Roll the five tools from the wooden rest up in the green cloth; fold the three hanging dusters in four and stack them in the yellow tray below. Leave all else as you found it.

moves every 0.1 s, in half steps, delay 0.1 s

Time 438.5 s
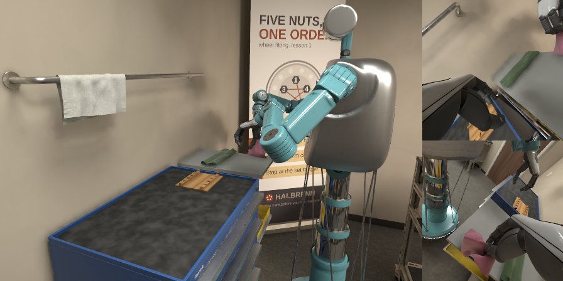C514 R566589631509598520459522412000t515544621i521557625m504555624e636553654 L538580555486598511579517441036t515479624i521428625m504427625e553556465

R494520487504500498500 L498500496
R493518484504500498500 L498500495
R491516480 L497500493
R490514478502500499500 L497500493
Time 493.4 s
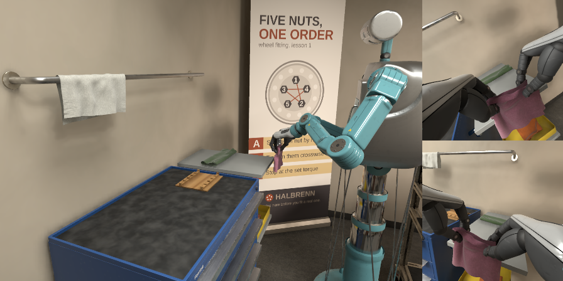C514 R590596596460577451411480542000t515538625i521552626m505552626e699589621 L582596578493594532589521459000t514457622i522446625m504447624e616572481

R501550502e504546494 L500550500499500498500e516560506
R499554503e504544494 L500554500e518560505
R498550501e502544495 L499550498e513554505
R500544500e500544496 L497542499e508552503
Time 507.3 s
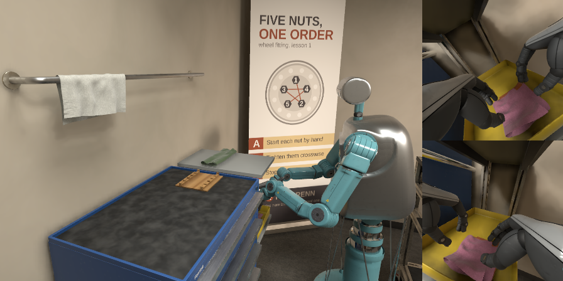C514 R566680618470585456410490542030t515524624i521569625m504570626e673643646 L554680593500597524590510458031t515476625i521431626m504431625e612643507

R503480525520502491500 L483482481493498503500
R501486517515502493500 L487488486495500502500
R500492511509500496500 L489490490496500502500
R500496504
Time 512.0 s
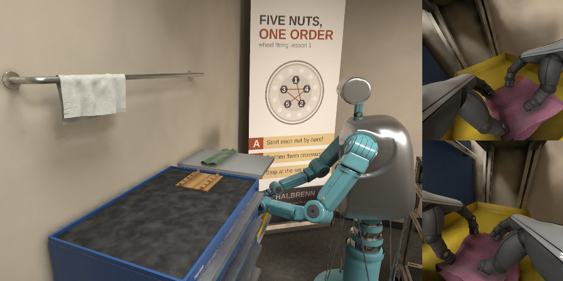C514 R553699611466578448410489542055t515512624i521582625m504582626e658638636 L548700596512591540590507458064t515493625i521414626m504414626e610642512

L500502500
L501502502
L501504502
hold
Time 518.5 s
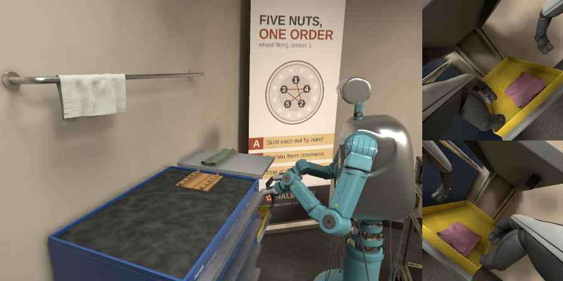C514 R591667618472596497410475537036t515521625i521572625m504572625e690647642 L571668575492599510588512454036t515479624i521428625m504428625e620644493

R555480490514502498500 L543480474494504501500
R551482492512500497500 L539482476494502501500
R542486492510500498500e519500503 L532484479
R534488493508500499500 L526488484496500502500
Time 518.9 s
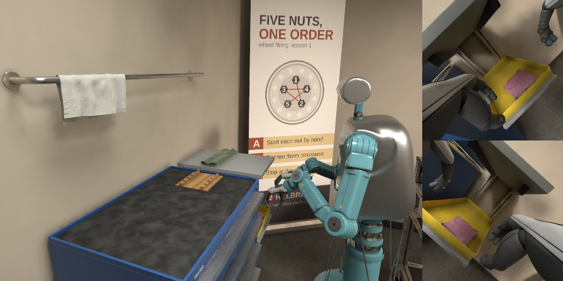C514 R602663616473596507410473535036t515521625i521572625m504572625e696648641 L579664569492599507587511452036t515479624i521428625m504428625e624644488

R524492496505500498500 L519492489
R514494498504500498500 L513494494497502499500
R506498499
R502500499
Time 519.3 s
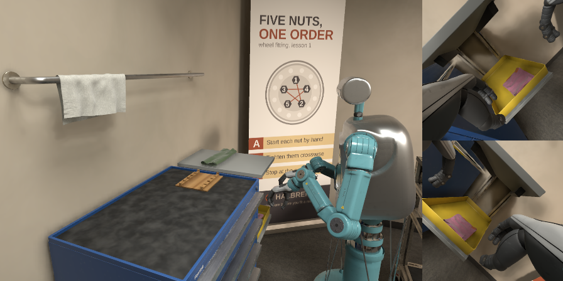C514 R606662616474596509410472534036t515521625i521572625m504572625e698648642 L582662568491599505587510452036t515479624i521428625m504428625e625644487

L500500500
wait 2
R500496500 L500496500
R500488500e506492484 L500488500e507492501
R500480500e511484475 L500480500e513484505
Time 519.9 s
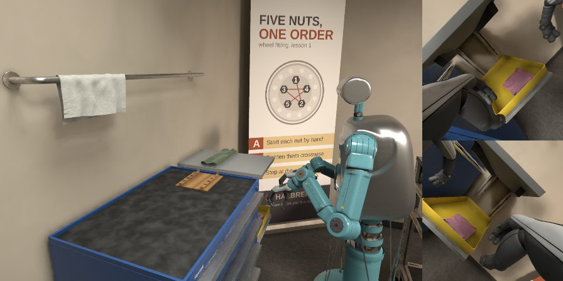C514 R606662616474596509410472534036t515521625i521572625m504572625e698647640 L582662568492600505587510451036t515479624i521428625m504428625e625643488

R500474500e512476477 L502474499501500502500e515476504
R500470500e509472481 L500470500e515472504
R500462500e509466481 L500462500e513466505
R500456500e506462480 L500456500e510462508
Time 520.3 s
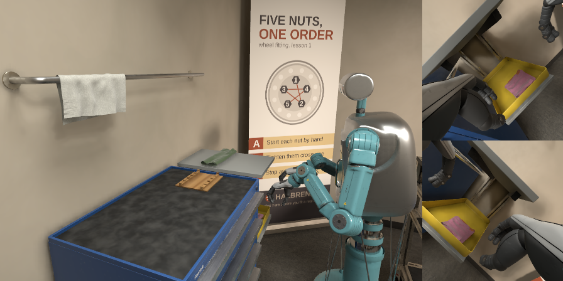C514 R606655616474596509410472534036t515521625i521572625m504572625e700642636 L582655568491599506587511452036t515479624i521428625m504428625e628637489

R500450500e504460480 L500450500e509460509
R500450500e505460482 L500450500e506460508
R500452500e504460485 L500452500e507460506
R500458500e505460487 L500458500e509460505
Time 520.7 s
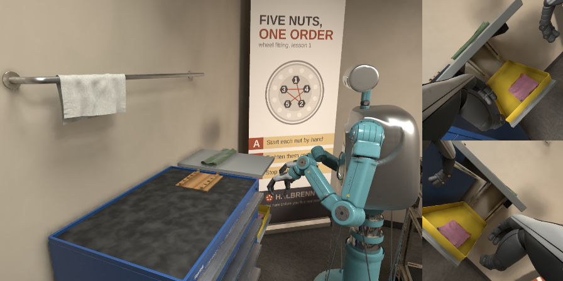C514 R606645616474596509410472534036t515521625i521572625m504572625e701633632 L582645568491599506587511451036t515479624i521428625m504428625e629629490

R500460500e506458489 L500460500e508460503
R500460500e505458491 L500460500e508458503
R500458500e505458491 L500458500e506458504
R500460500e505458491 L500460500e507458501
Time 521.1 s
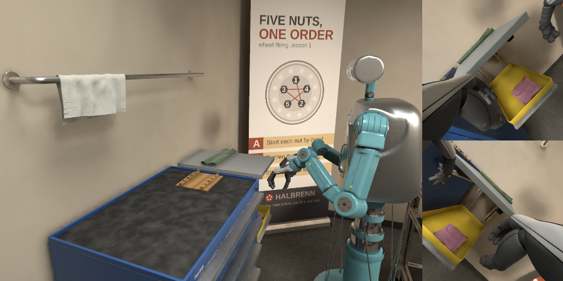C514 R606636616474596509410472534036t515521625i521572625m504572625e702624630 L582636568491599505587511452036t515479624i521428625m504428625e631620491

R500458500e504458489 L500458500e505458502
R500458500e505458491 L500458500e505458502
R500458500e503458492 L500456500e506458504
R500458500e505458491 L500458500e506458504
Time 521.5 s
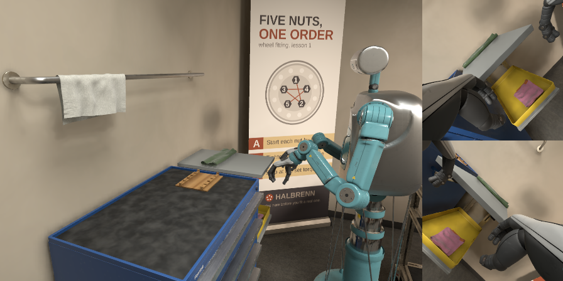C514 R606627616474596509410472534036t515521625i521572625m504572625e703615628 L582627568491599506587511452036t515479624i521428625m504428625e632611491

R500460500e505458491 L500460500e507458501
R500458500e503458492 L500458500e505458502
R500456500e503458492 L500458500e505458502
R500458500e503458492 L500460500e505458502
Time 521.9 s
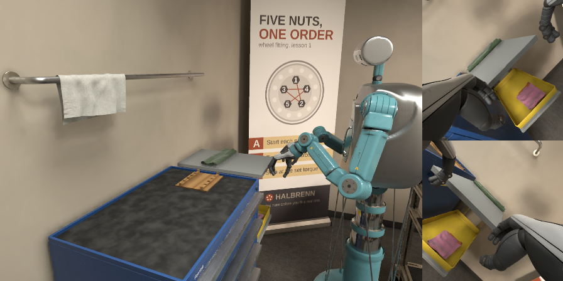C514 R606618616474596509410472534036t515521625i521572625m504572625e704606626 L582618568491599506587511451036t515479624i521428625m504428625e633602492

R500460500e503458492 L500460500e505458502
R500458500e503458492 L500456500e504458505
R500458500e503458492 L500458500e504458505
R500460500e503458492 L500460500e505458502
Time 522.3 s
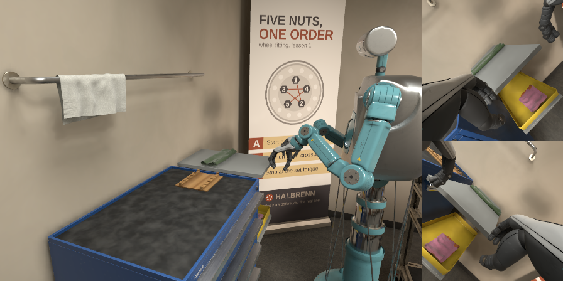C514 R606609616474596509410472534036t515521625i521572625m504572625e704597624 L582609568491599506587511452036t515479624i521428625m504428625e634593493

R500458500e503458492 L500458500e505458502
R500458500e503458492 L500458500e505458502
R500458500e503458492 L500460500e503458503
R500458500e501458493 L500458500e503458503
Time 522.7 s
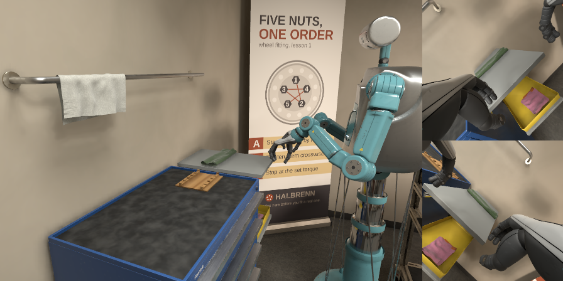C514 R606600616474596509410472534036t515521625i521572625m504572625e705588623 L582600568491599506587511452036t515479624i521428625m504428625e635584493

R500458500e501458493 L500456500e503458503
R500458500e500458491 L500458500e503458503
R500460500e502458490 L500460500e505460502
R500462500e503458492 L500462500e506460504
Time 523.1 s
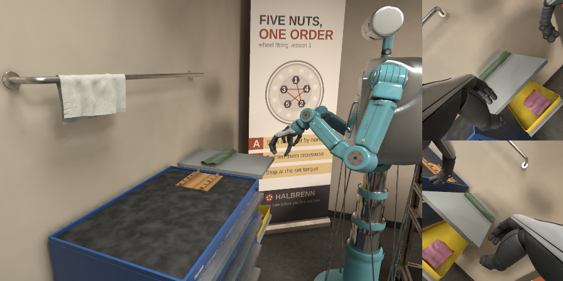C514 R606591616474596509410472534036t515521625i521572625m504572625e705579621 L582591568491599506587511451036t515479624i521428625m504428625e636576493

R500460500e503458492 L500460500e504460505
R500460500e501458493 L500460500e503458503
R500460500e502458490 L500458500e503458503
R500458500e501458488 L499458498e504458505
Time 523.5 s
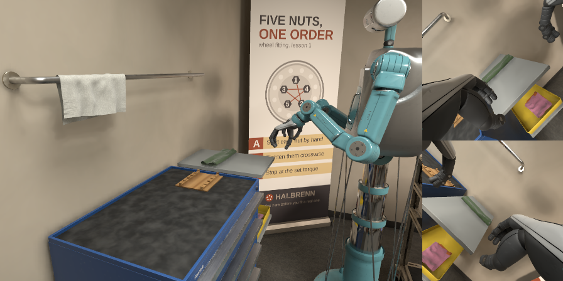C514 R606583616474596509410472534036t515521625i521572625m504572625e706571619 L582583568491599506587511452036t515479624i521428625m504428625e637567494

R500458500e501458488 L499458498e504460505
R500460500e501460488 L500462500e506460504
R500468500e504460489 L501468502e508462503
R500474500e506462489 L500474500e510464502
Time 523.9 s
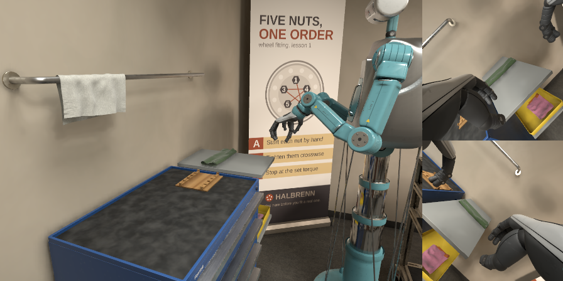C514 R606574616474596509410472534036t515521625i521572625m504572625e706562617 L582574568491599506587511452036t515479624i521428625m504428625e639558495

R500482500e506474489 L500482500499500498500e508476503
R502488499e501488488 L500490500e504490505
R500496500e500498491 Le503498503
hold
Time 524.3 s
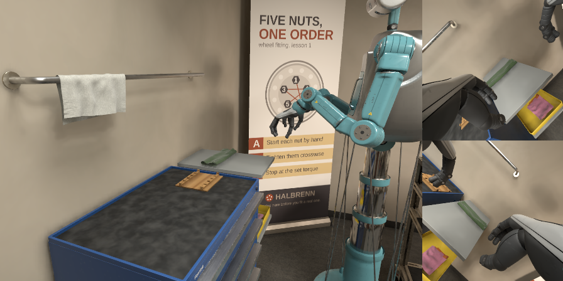C514 R606571616474596509410473534036t515521625i521572625m504572625e707558615 L582571568492600505587510451036t515479624i521428625m504428625e640555495

hold
hold
B500501500
L500498500 B501504500
B503510500
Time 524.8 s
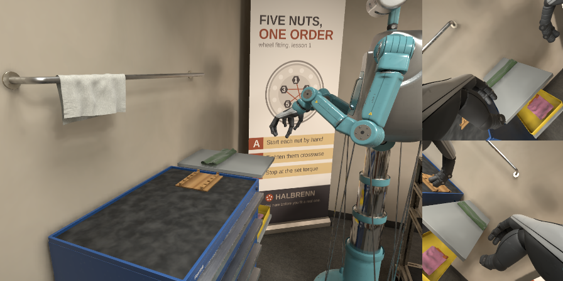C514 R606571615474596509410472534036t515521625i521572625m504572625e707558614 L582571567492600505587510451036t515479624i521428625m504428625e640555495

B504517500
B506524500
R498498496502500499500 B507530500
B508536500
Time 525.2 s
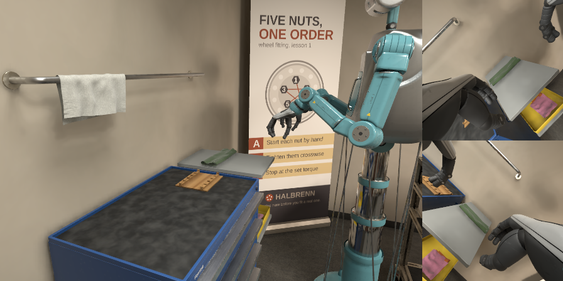C514 R599571608474596510410472534036t515521625i521572625m504572625e700558606 L575571559491600505587510451036t515479624i521428625m504428625e633555487

B510541500
B511546500
B512550500
B513555501
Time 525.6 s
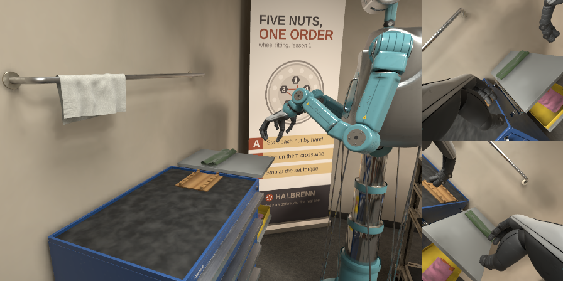C514 R587571592474596510410472534036t515521625i521572625m504572625e688558590 L563571543492600505587510451036t515479624i521428625m504428625e621555471

B514559501
B515562500
B516565500
B516567500
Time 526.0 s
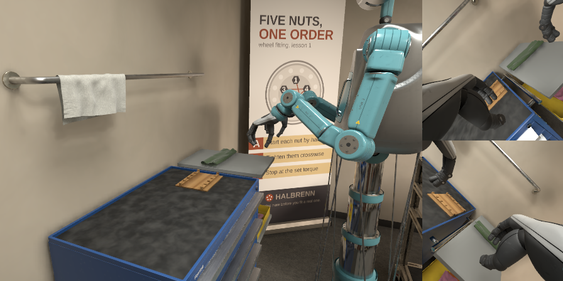C514 R569571570474596510410472534036t515521625i521572625m504572625e670558568 L545571521492600505587510452036t515479624i521428625m504428625e603555449

B516568500
B516570500
B517570500
B517570501
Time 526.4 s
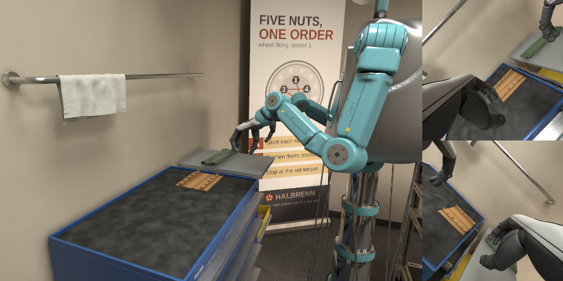C514 R550571545474596510410472534036t515521625i521572625m504572625e651558544 L526571497492600505587510452036t515479624i521428625m504428625e584555424

B516569501
B516568500
B516566500
B515564500
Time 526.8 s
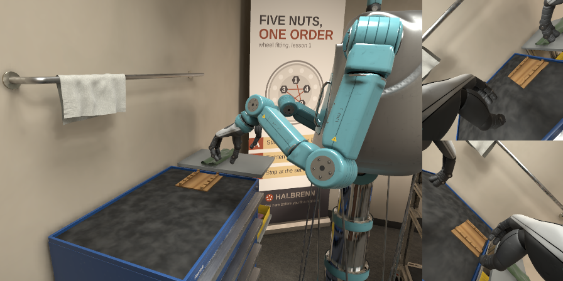C514 R531571520474596510410472534036t515521625i521572625m504572625e632558520 L507571472492600505587510452036t515479624i521428625m504428625e565555400

B514561500
B514557500
B513552500
B511548500
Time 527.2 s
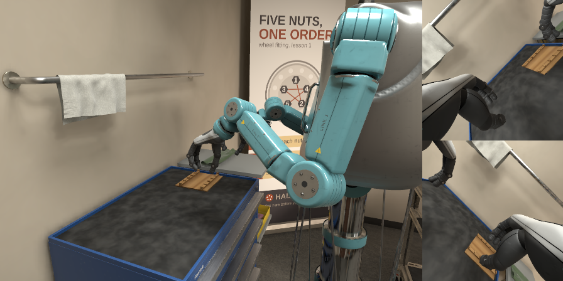C514 R514571500474596510410472534036t515521625i521572625m504572625e616558499 L490571451492600505587510452036t515479624i521428625m504428625e549555380

B510543501
B509538501
B508532500
B506526500
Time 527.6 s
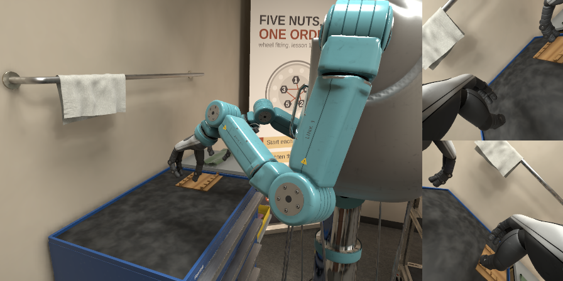C514 R503571486474596510410472534036t515521625i521572625m504572625e605558485 L480571437492600505587510452036t515479624i521428625m504428625e538555366

B505520500
B503513500
B502507500
hold
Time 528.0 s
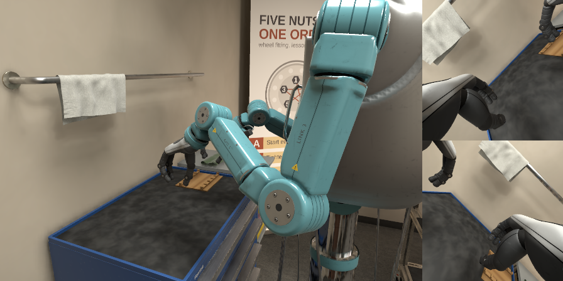C514 R499571481474596510410472534036t515521625i521572625m504572625e601558480 L475571432492600505587510452036t515479624i521428625m504428625e534555361

hold
hold
hold
hold
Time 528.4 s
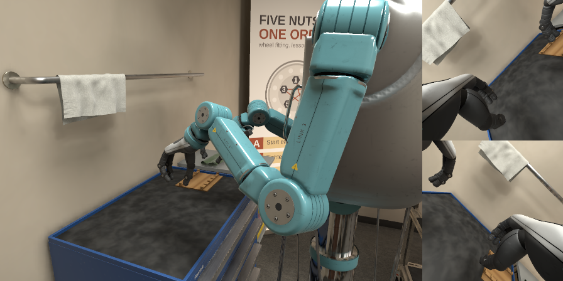C514 R500571481474596510410472534036t515521625i521572625m504572625e601558480 L476571433492600505587510452036t515479624i521428625m504428625e534555361

hold
hold
R496492500e493500508 L496492500
R491482500e481498515 L491482500
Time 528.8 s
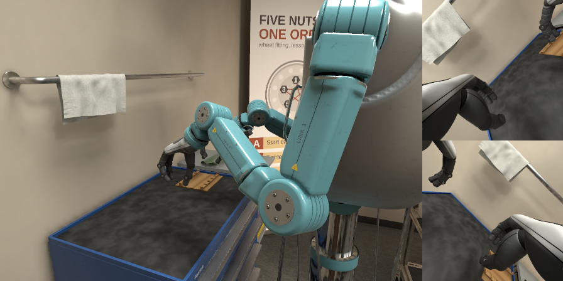C514 R499570481474596510410472534036t515521625i521572625m504572625e600558481 L475570433492600505587510452036t515479624i521428625m504428625e534555361

R482468499501500502500e467496524 L482468499
R473456499e451492533 L473456499
R462440498501500502500e430484549 L464440499
R455428498501500502500e413472561 L455428498501500502500
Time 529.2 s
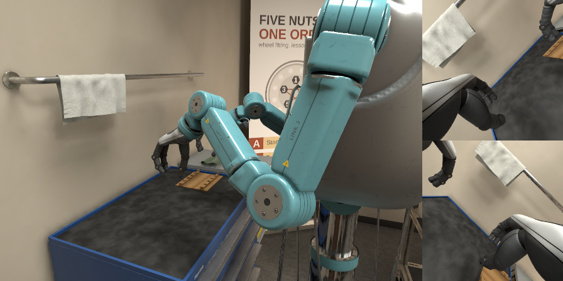C514 R494561481473596511410471533036t515521625i521572625m504572625e590557488 L470561432491599505587510452036t515479624i521428625m504428625e527553364

R449414499502500504500e399458563 L448414497
R444406497500500504500e393444559 L444406497
R441402496500500504500e391430556 L442402498501500502500
R442402498502502504500e400428536 L442400498
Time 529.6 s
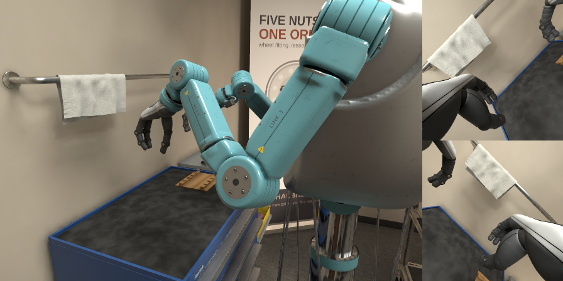C514 R482542480470595511411468534036t515521625i521572625m504572625e568545501 L458542432490599506587511452036t515479624i521428625m504428625e512545371

R444400497e411430512 L441400496501502502500
R443400495500500504500e418422513 L443400495
R443400495e422406527 L443402495501500502500
R442402498502500504500e429392532 L442402498
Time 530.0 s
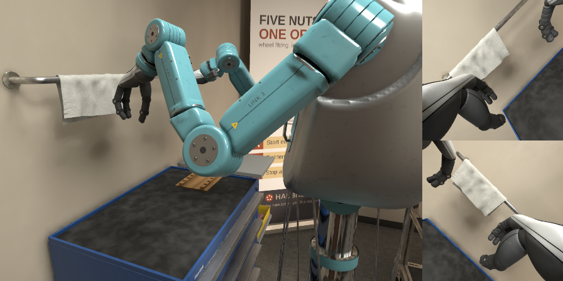C514 R470521479468594513412466534036t515521625i521572625m504572625e550528505 L446521431490599506586512451036t515479624i521428625m504428625e497532378

R441406500502500504500e441390525 L441404500
R440410499500500504500e451404504 L439410501501500502500
R439416497500500504500 L437418502
R437422496 L436422505
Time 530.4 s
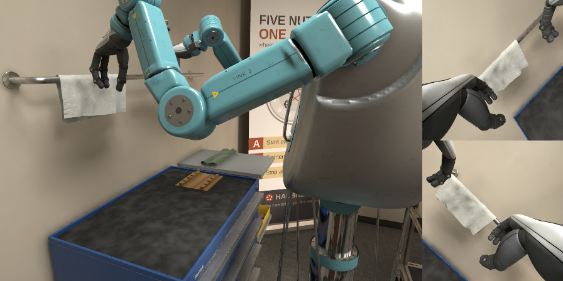C514 R457502479466593514413464534036t515521625i521572625m504572625e538507506 L433502431489599507586513451036t515479624i521428625m504428625e487514383

R435432497e469418479 L435430507
R435442497e476412487 L433440513
R439454501e483416488 L437456515499500503500
R443464504e488426483 L439468516e488430503
